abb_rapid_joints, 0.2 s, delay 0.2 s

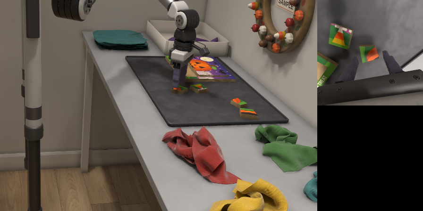R joints -58 105 105 127 87 69 -29, 624 -13 47, 0 0 -100, -61 -79 -1, 62. Torso joints 589. Base. Camera 53 -1532 663, 29 87 -41, 96 -27 11
MoveAbsJ [-58.3,105.2,104.7,126.9,86.5,69.4,-28.5], vmax, fine, tool0;
g_MoveTo 61.6;
Set_torso [589.0];
Set_base [0.0,0.0,0.0];

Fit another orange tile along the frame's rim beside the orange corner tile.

MoveAbsJ [-57.3,103.8,106.9,125.7,88.6,68.4,-28.7], vmax, fine, tool0;
